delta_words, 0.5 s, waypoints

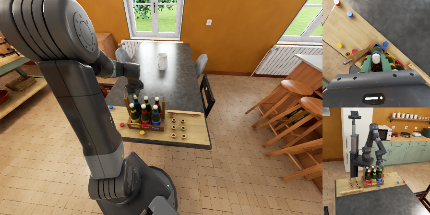R -184 507 560, -16 97 20, 78 0 63, 28. Base. Head -49 48. Camera 763, 0 74 67, 100 0 0

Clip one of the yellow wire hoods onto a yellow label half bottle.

R up 17 open 25 B500500500 E501500
